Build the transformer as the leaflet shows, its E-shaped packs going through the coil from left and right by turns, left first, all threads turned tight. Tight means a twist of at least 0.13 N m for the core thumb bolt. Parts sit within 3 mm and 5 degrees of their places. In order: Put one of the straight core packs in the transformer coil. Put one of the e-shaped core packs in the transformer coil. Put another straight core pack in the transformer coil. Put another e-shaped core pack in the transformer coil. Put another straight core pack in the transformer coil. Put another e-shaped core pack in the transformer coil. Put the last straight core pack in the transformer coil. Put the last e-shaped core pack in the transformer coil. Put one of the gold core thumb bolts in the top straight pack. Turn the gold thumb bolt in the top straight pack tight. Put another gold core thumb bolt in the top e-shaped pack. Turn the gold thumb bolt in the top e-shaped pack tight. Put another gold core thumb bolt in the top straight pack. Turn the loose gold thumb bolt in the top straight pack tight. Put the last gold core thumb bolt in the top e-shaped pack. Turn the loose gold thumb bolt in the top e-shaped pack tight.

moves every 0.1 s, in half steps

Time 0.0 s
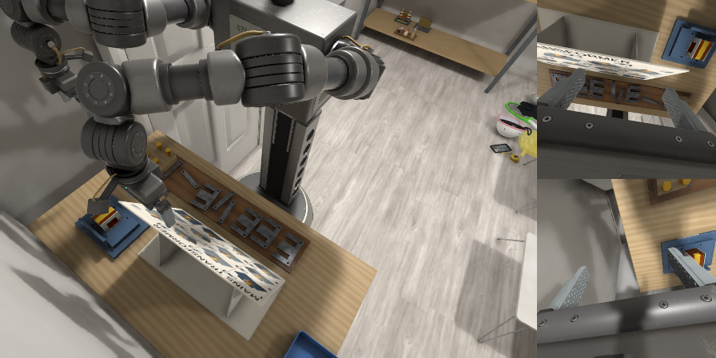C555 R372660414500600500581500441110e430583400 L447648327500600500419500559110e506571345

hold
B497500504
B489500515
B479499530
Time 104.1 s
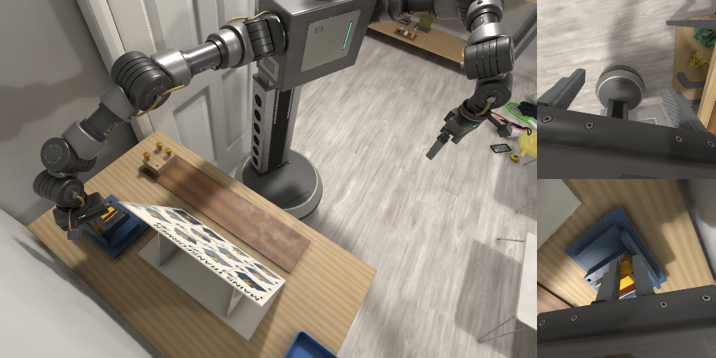C555 R391705339500600500410500456018e437611387 L641660391500600500416500445110e644584454

R498502502500622500500
R500502502500622500500
R500502502500622500500
R500502504500620500500
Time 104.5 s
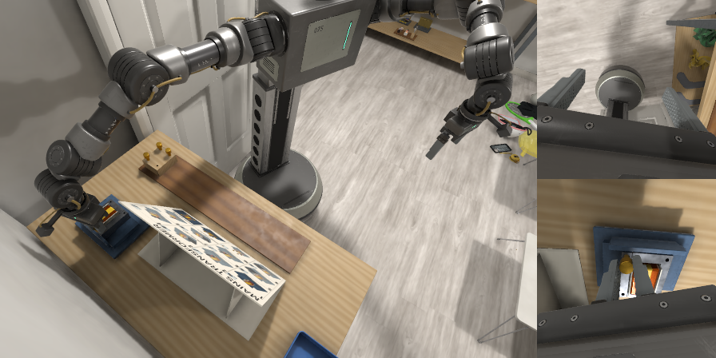C555 R391705339500600500409500540018e436609389 L641660391500600500416500445110e644584454

R500502504500622500500
R500502504500624500500e498502500
R500502504500622500500
R500502504500622500500e502500498
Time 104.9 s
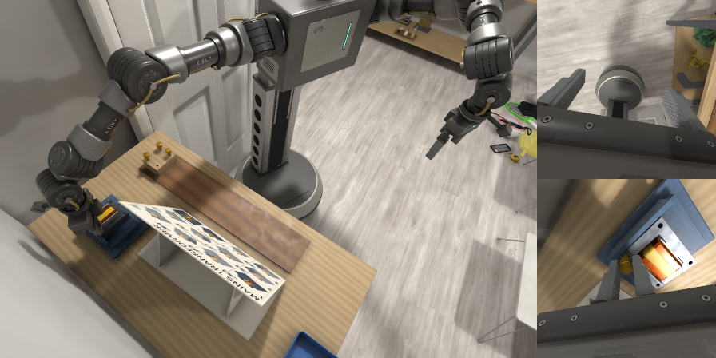C555 R391705340500600500473500596018e435609390 L641660391500600500416500445110e644584454

R500502504500622500500
R502502504500622500500e500500498
R502502504500622498500
R502502504500620498500e502500498
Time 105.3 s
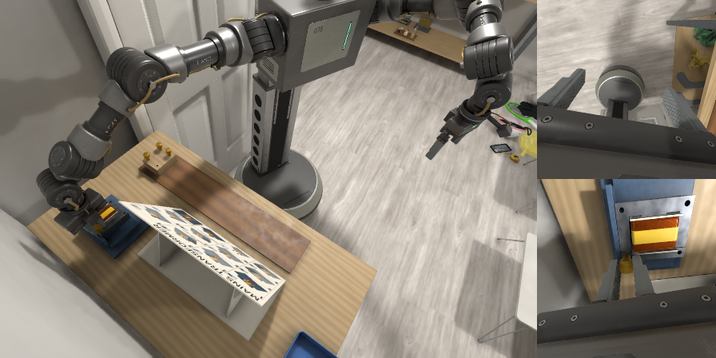C555 R391705340500600499556500583018e435609390 L641660391500600500416500445110e644584454

R502502502500622498500
R502502502502616500500e504502496
R502502502502576500500
hold
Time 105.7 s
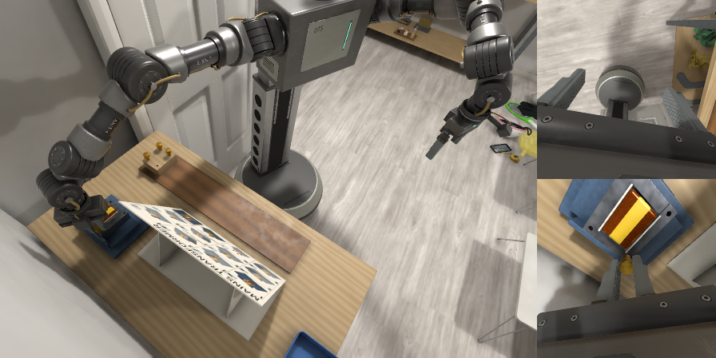C555 R391705340500600500595500532018e435609390 L641660391500600500416500445110e644584454

hold
hold
R502502502500498498510
R502502502500498498507
hold
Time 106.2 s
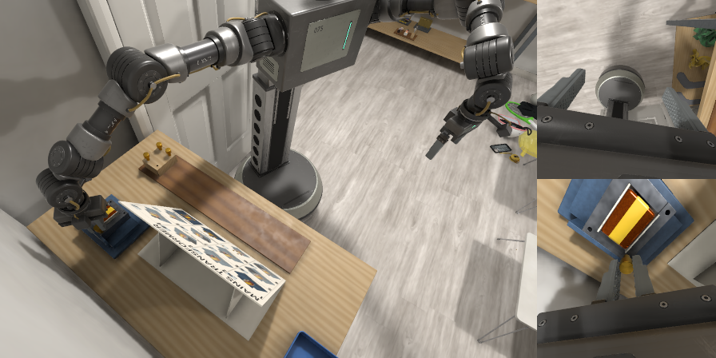C555 R391705340500600500596500530018e435609390 L641660391500600500416500445110e644584454

hold
hold
R500500500500498500500
R498498500500472500500
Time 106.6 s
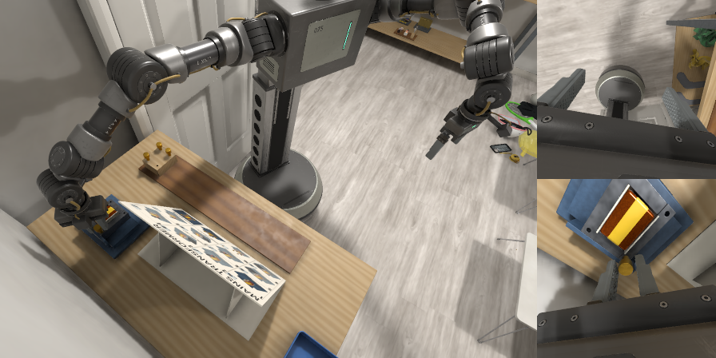C555 R392706340500600500595500532025e435609390 L641660391500600500416500445110e644584454

R500498500500426500500
R500498500500390500500
R500498500500378500500
R500500500500376500500
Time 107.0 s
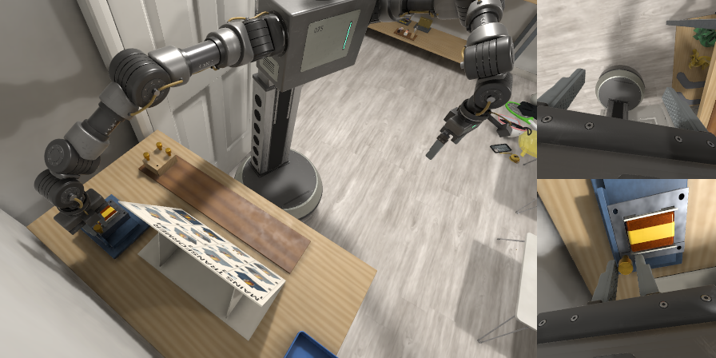C555 R391705340500600500556499583025e436610388 L641660391500600500416500445110e644584454

R500500500498378500500
R500500500498376500500
R500498500500374500500
R500498500500376500500
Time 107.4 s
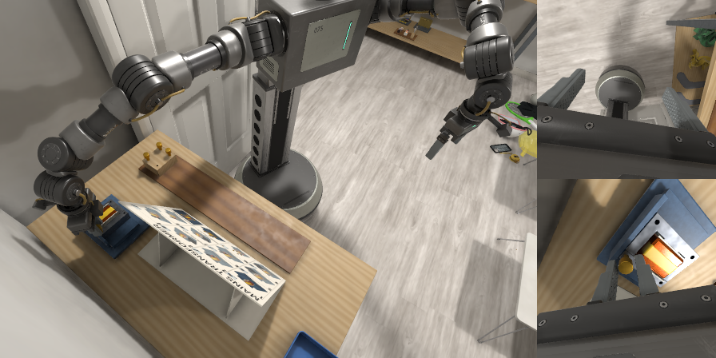C555 R391705340500600500460500592025e437613387 L641660391500600500416500445110e644584454

R500498500500376500500e494538500
R500500500500378500500
R502500502500378498500
R502500502500378498500
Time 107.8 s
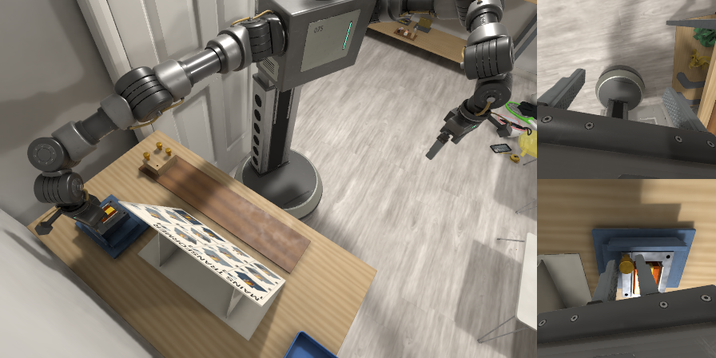C555 R391705340500600500404500528025e436620387 L641660391500600500416500445110e644584454

R500500502500376500500
R500500500500376500500e490520510
R500498500500376498500e494504506
R502498500500376498500e500496500
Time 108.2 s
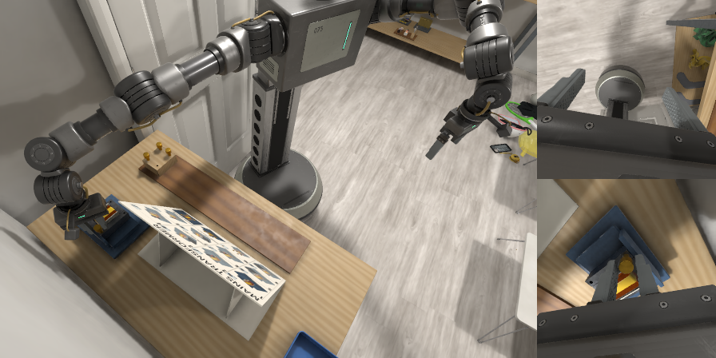C555 R391705340500600500418500443025e434624389 L641660391500600500416500445110e644584454

R502498500500376500500e502498498
R500500500500376500500e500500500
R500500500500376500500e498502500
R500500502500376500500e498502500
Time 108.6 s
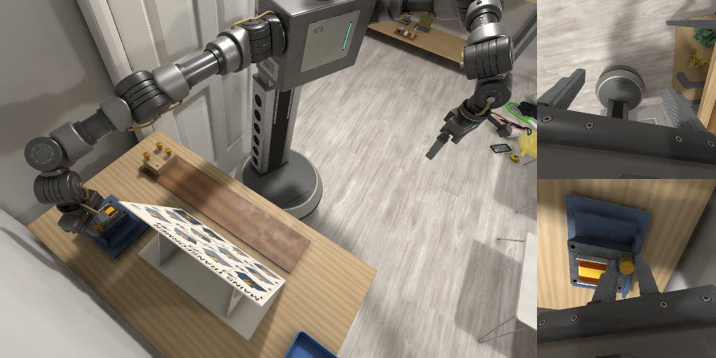C555 R391705340500600500481500402025e434624389 L641660391500600500416500445110e644584454

R500498502500376500500e500500502
R502498500500404500474
R502498500500450500500
R500500500
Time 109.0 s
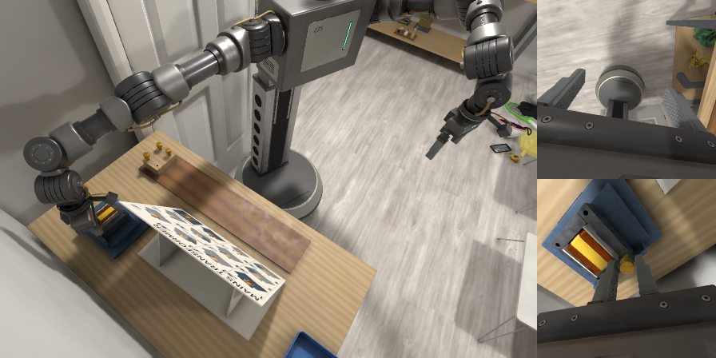C555 R392705340500600500546500411019e433625389 L641660391500600500416500445110e644584454

hold
hold
hold
R500500502500526500500
R500500502500574500500
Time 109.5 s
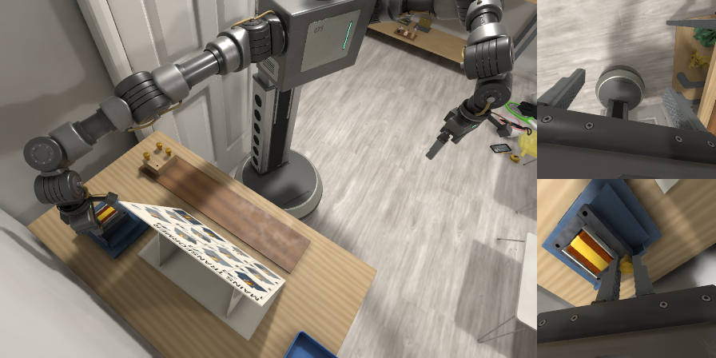C555 R392705340500600500544500410018e434625389 L641660391500600500416500445110e644584454

R500500500500610500500
R500500500500622500500
R500500502500624500500
R500500502500622500500
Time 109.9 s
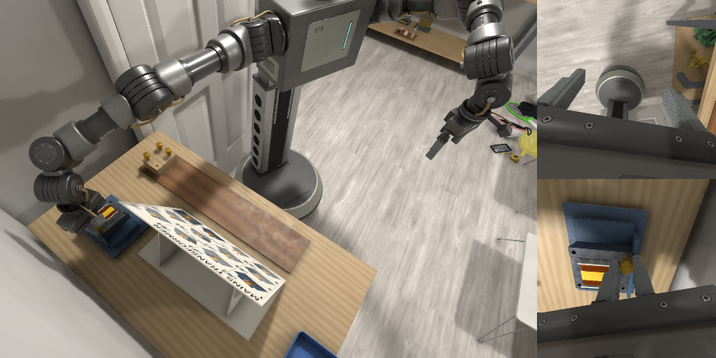C555 R392705340500600500470500404018e437618387 L641660391500600500416500445110e644584454

R500500502500624500500
R500500502500624500500
R500500502500624500500
R500500502500624500500
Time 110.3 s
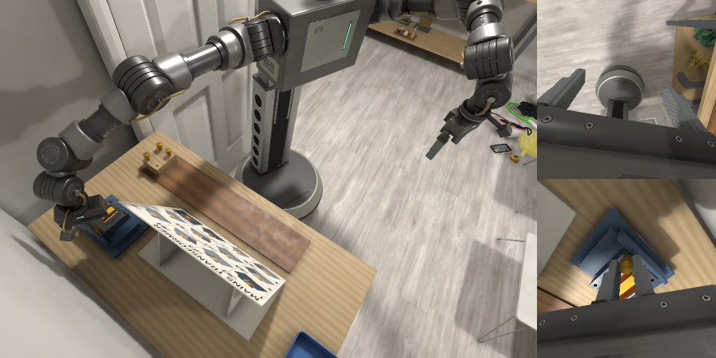C555 R391705339500600500404500473018e437613387 L641660391500600500416500445110e644584454

R500500502500626500500
R500500504500624500500
R500500504500624500500
R500500504500624500500
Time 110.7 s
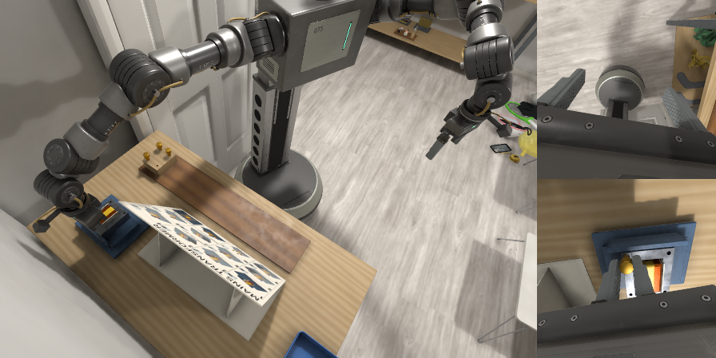C555 R391705339500600500418500558018e436610388 L641660391500600500416500445110e644584454

R502500504500624500500
R502500502500624500500
R502500502500624500500e498502500
R502500502500626500500
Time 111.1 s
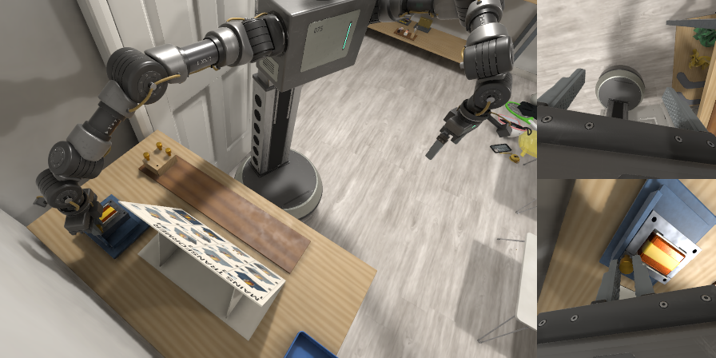C555 R391705340500600500493500600018e435609390 L641660391500600500416500445110e644584454

R502500502500624500500e498502500
R502500502500624498500e500502500
R500500502500624498500
R500500502500624500500e500502500
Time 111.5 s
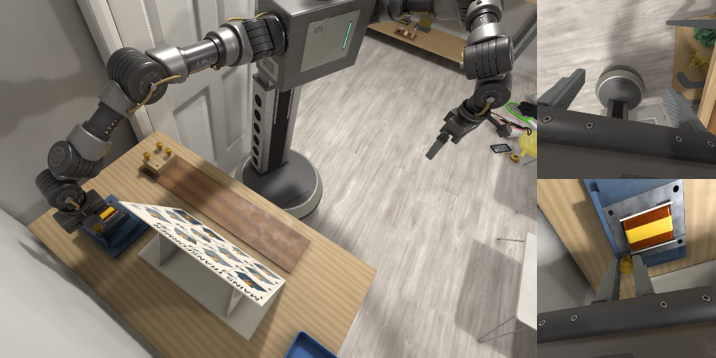C555 R391705340500600500573500568018e435609390 L641660391500600500416500445110e644584454

R500500502500596500500
R500500502500550500500
hold
hold
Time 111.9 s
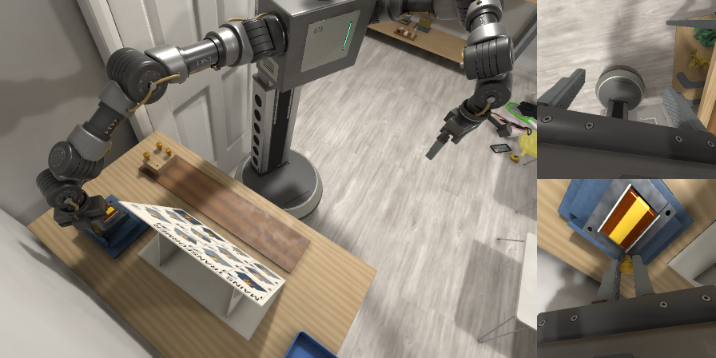C555 R391705340500600500595500530018e435609390 L641660391500600500416500445110e644584454

hold
R500500500500500500510
R500500500500500500507
hold
R500500500500498500500
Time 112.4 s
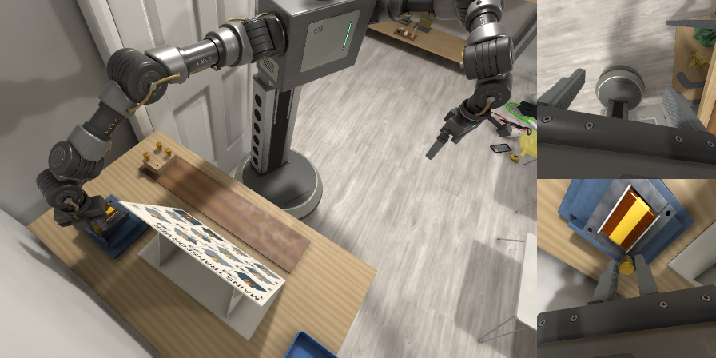C555 R391705340500600500595500530025e435610390 L641660391500600500416500445110e644584454

R502500500500472500500
R502498500500426500500
R500498500500392500500
R500498500500378500500
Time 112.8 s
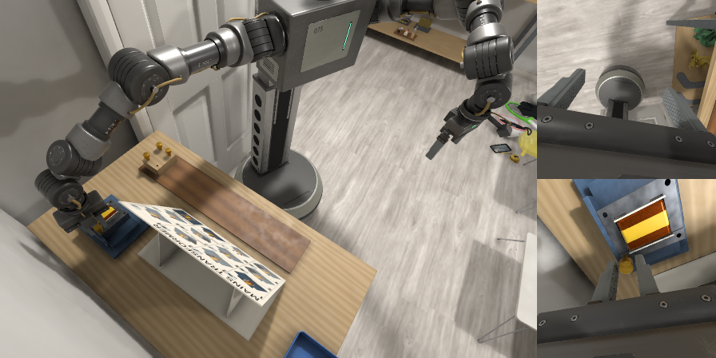C555 R391705340500600500573500568025e436610389 L641660391500600500416500445110e644584454

R500500502500376500500
R500500500500376500500
R500500500500376500500
R500500500500376500500
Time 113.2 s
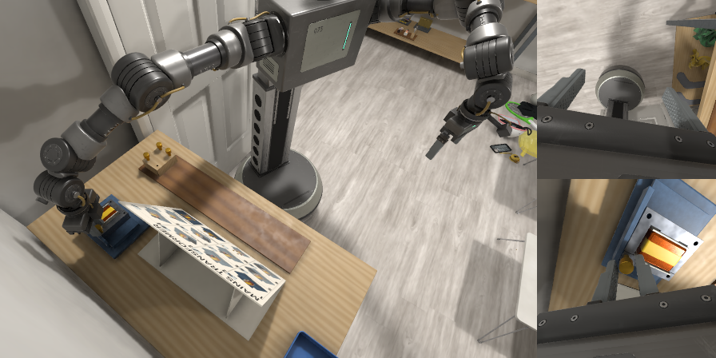C555 R391705340500600500482499598025e437612387 L641660391500600500416500445110e644584454

R500500502500376498500
R500498500500376498500
R500500500500376500500e494536502
R502500500498378500500
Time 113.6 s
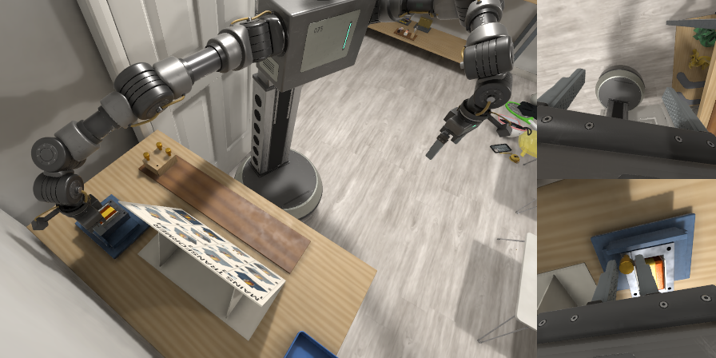C555 R391705340500600500418499558025e437617387 L641660391500600500416500445110e644584454

R502500502500378498500
R502498502500378498500
R500498502500376500500e486526512
R500500502500376500500e494512506
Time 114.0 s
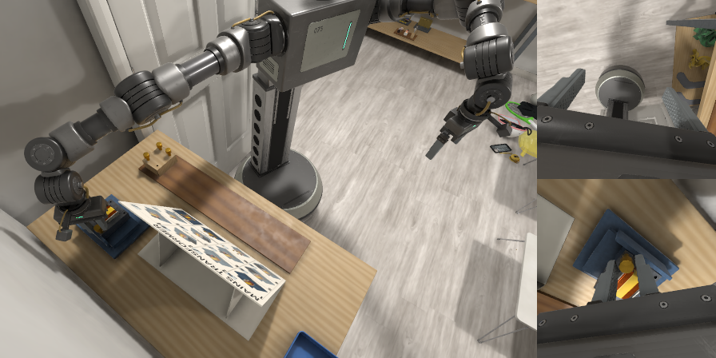C555 R391705340499600500407500462025e434624389 L641660391500600500416500445110e644584454

R500500500500378498500e494502504
R500500500500378498500e498496500
R502498500500376500500e502500500
R502498500500376500500e500502500
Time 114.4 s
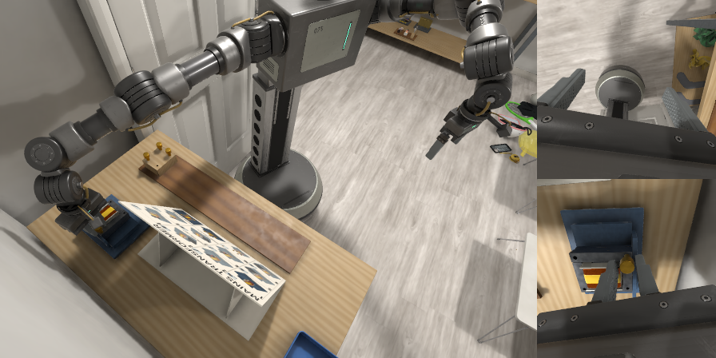C555 R391705340500600500469500405025e434624389 L641660391500600500416500445110e644584454

R500500500500376500500e500500500
R500500500500376500500e502498498
R500498500500400500475
R502498500500450500500
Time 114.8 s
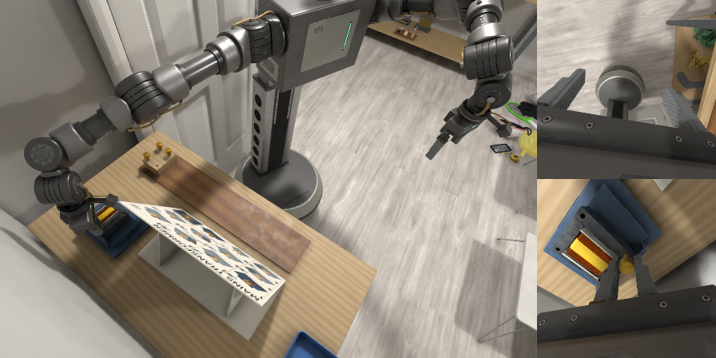C555 R391705340500600500543500410019e434625389 L641660391500600500416500445110e644584454

R500500502
hold
R500500502500526500500
R500500502500574500500e514474488
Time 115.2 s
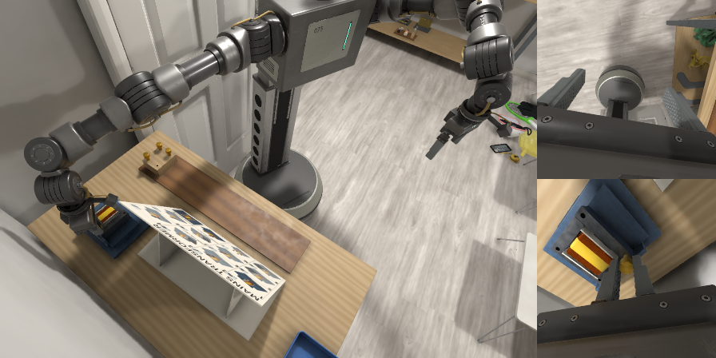C555 R391705340500600500534500406018e434625389 L641660391500600500416500445110e644584454

R500500502500610500500
R500500502500622500500
R500500502500624500500
R500500502500626500500
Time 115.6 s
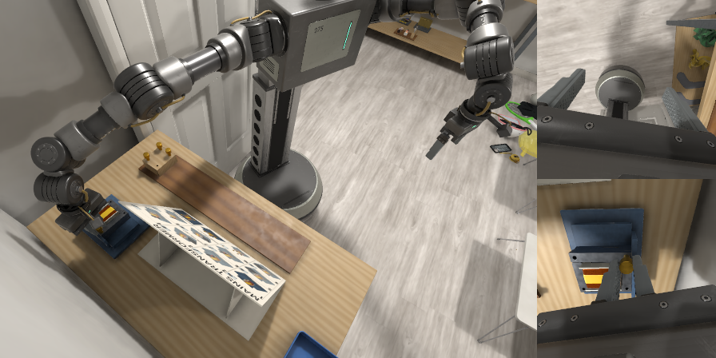C555 R391705340500600500450500413018e437618387 L641660391500600500416500445110e644584454

R500500502500626500500
R500500502500626500500
R500500502500626500500
R500500502500626500500
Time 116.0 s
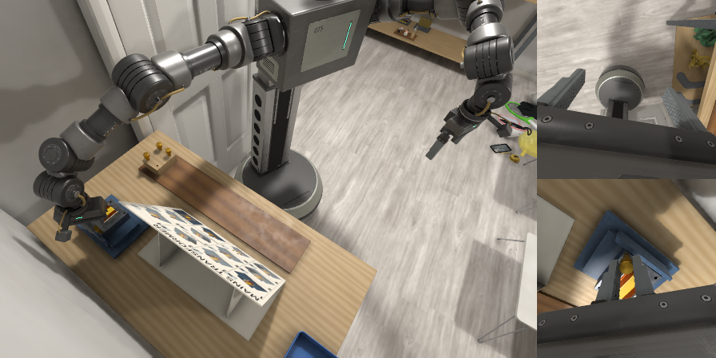C555 R391705339500600500404500473018e437612387 L641660391500600500416500445110e644584454

R500500502500624500500
R500500502500626500500
R500500502500624500500
R500500502500624500500
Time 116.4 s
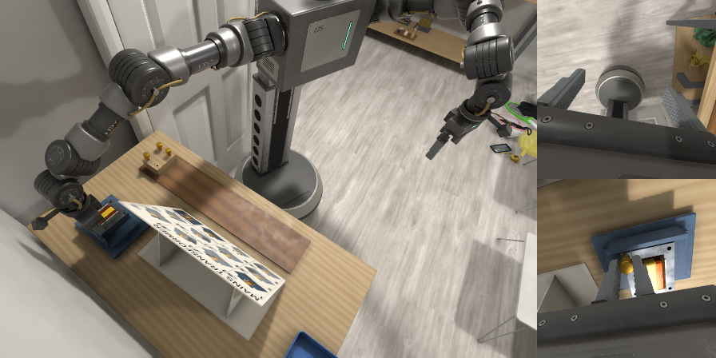C555 R391705339500600500425500567018e436610388 L641660391500600500416500445110e644584454

R500500502500622500500
R500500502500624500500
R502500502500622500500e500498502
R502500502500624500500
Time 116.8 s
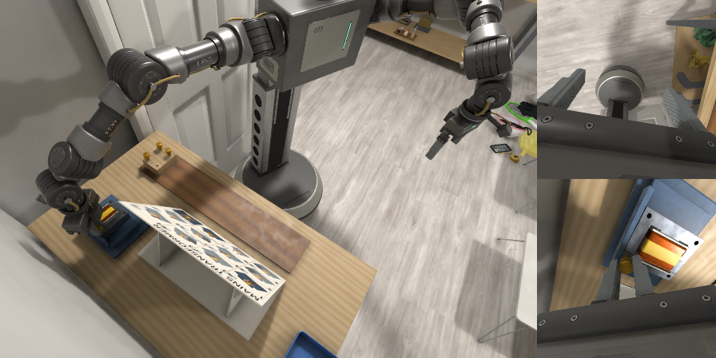C555 R391705340500600500504500600018e435610390 L641660391500600500416500445110e644584454

R500500502500622500500e504498498
R500500502500624500500
R500500502500624500500e502498500
R502500502500624500500
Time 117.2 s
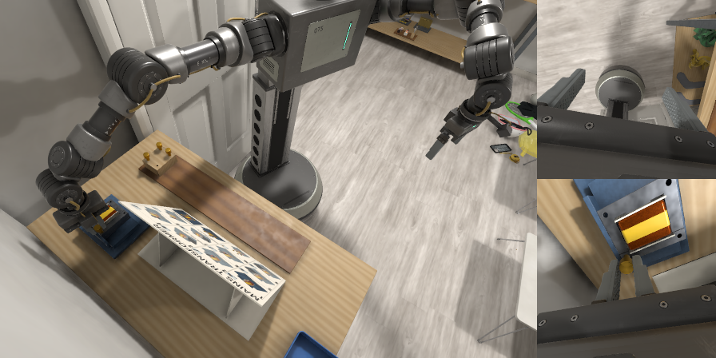C555 R391706340500600500580500560018e435609390 L641660391500600500416500445110e644584454

R500500502500598500500e502500496
R500500502500550500500
R500500502
hold
R500500502500500500500
R500500502500500500510
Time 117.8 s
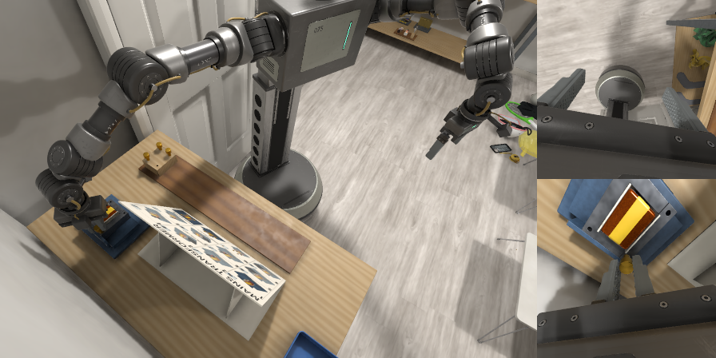C555 R391706340500600500595500530018e435609389 L641660391500600500416500445110e644584454

R500500502500500500507
hold
hold
R500498500500492500500
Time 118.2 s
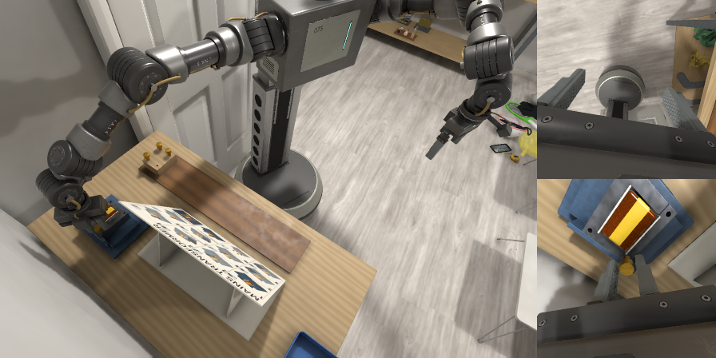C555 R391706340500600500595500531025e435609389 L641660391500600500416500445110e644584454

R502498498500450500500
R502498498500404500500
R500500500500380500500
R500500500500376500500
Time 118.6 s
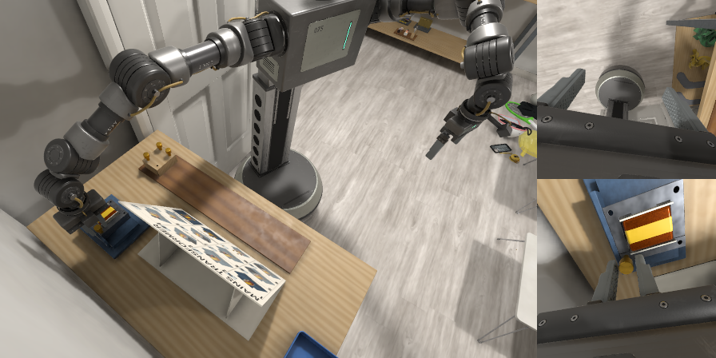C555 R391706340500600500564500576025e436610388 L641660391500600500416500445110e644584454

R500500500500378500500
R500498500500376500500
R500500500500376500500
R500500500500376500500
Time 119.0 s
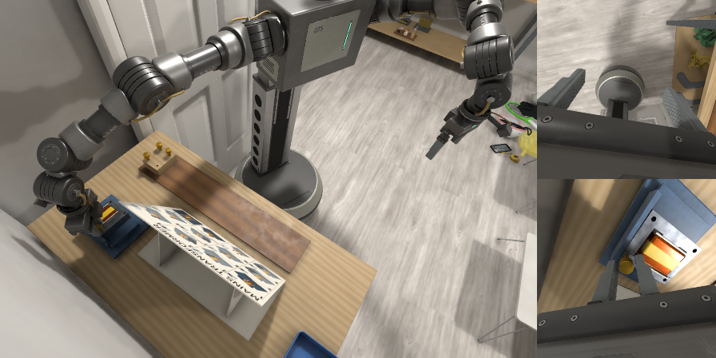C555 R391706340500600500471499596025e437614387 L641660391500600500416500445110e644584454

R500500502500374500500
R500498502500376500500
R502498500500376498500
R500500500500376498500
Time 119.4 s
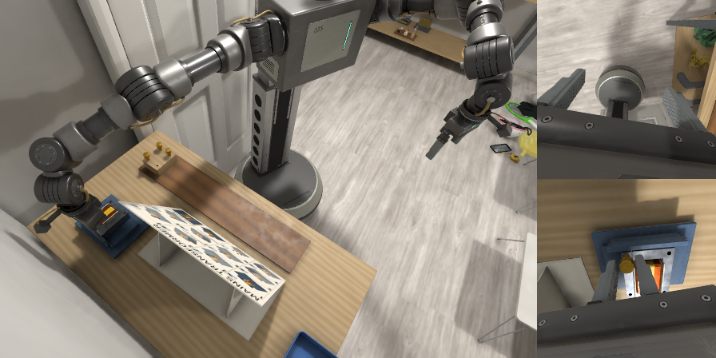C555 R392705340500600501407500537025e436619387 L641660391500600500416500445110e644584454

R500500502500378498500
R500500502500376500500e488526512
R500500502500378500500e496510504
R502498500500376498500e498500502
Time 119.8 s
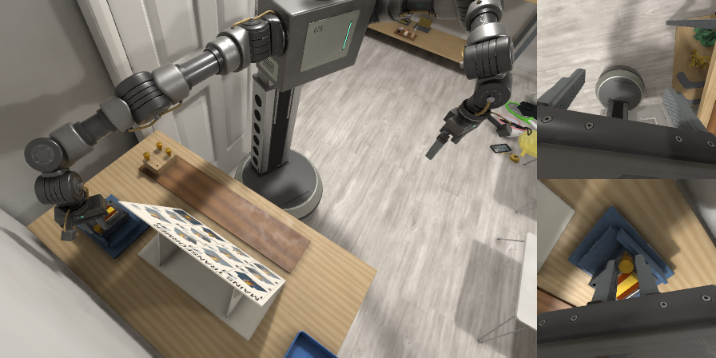C555 R391706340499600501408500462025e434625389 L641660391500600500416500445110e644584454

R502498498500376498500e500496500
R500500500500376500500e500502502
R500500502500376500500e500502500
R500500502500374500500e502498498
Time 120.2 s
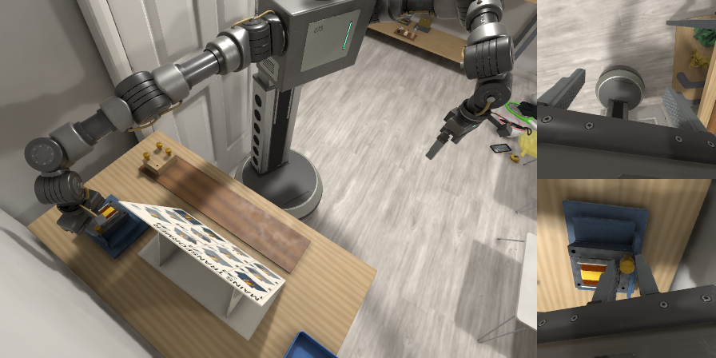C555 R391706340500600500482500402025e434625389 L641660391500600500416500445110e644584454

R502498500500374498500e500498502
R502498500500382500474e498504502
R500500500500424500500
hold
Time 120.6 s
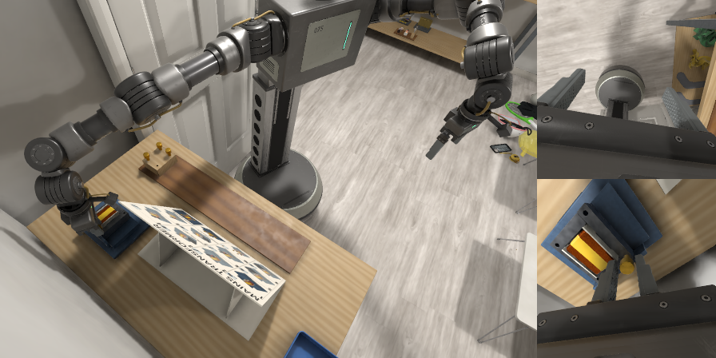C555 R391706340500600500546500411025e433625389 L641660391500600500416500445110e644584454

Re502496498
hold
hold
hold
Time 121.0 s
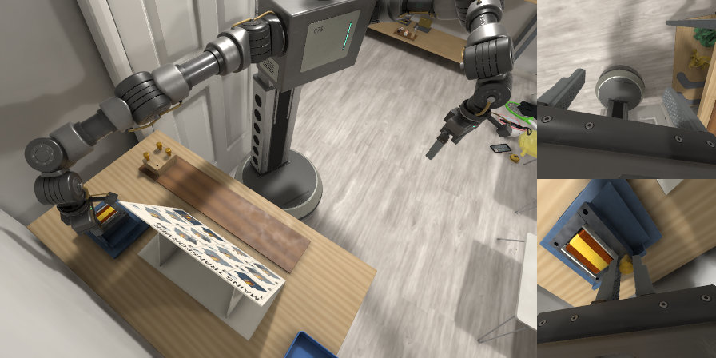C555 R391706340500600500547500412018e434625389 L641660391500600500416500445110e644584454

R500498502
R500498502500508500500
R500498502500548500500
R500498502500594500500
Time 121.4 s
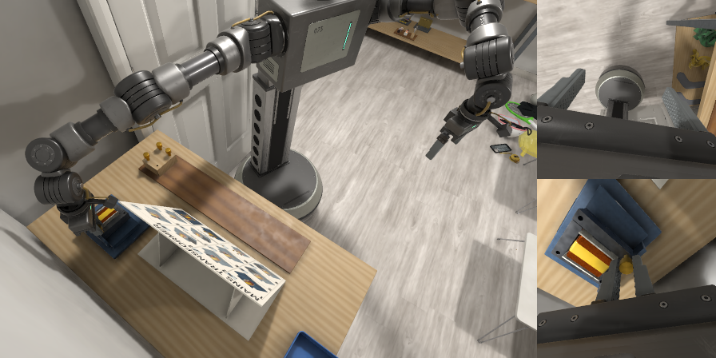C555 R391706340500600500526500403018e434624389 L641660391500600500416500445110e644584454

R500498502500620500500
R500498502500624500500
R500498502500624500500
R500498502500624500500
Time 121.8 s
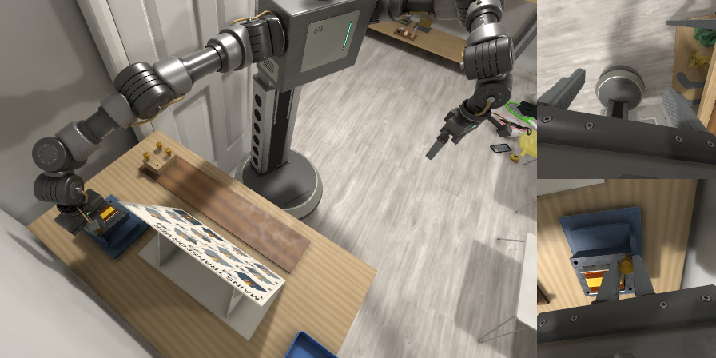C555 R391706340500600500442500419018e437617387 L641660391500600500416500445110e644584454

R500498502500624500500
R500498502500624500500
R500498502500624500500
R500498502500624500500
